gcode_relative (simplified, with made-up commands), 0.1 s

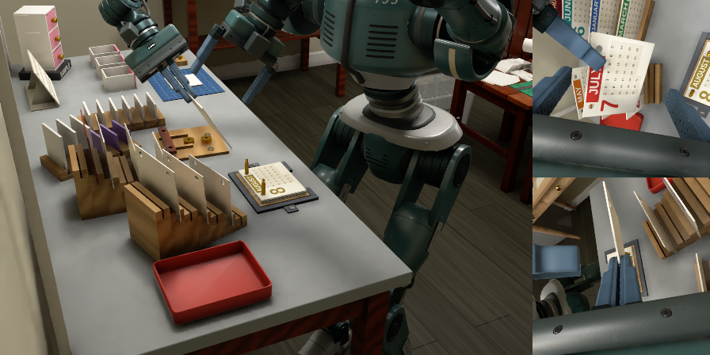R 453 -139 1027, -12 73 -68, 80 -33 -50, 1. L 401 -100 1047, 51 -30 -81, -71 39 -59, 110. Base. Camera 1125 682 1464, -63 -59 -51, -68 73 0

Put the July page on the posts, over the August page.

T1 G91 G1 X-1.1 Y-6.7 Z-1.0 A0.7 B4.0 C-1.3 S0.4
T2 G91 G1 X1.9 Y-1.8 Z-9.9 A-1.3 B-2.5 C-0.4 S110.0
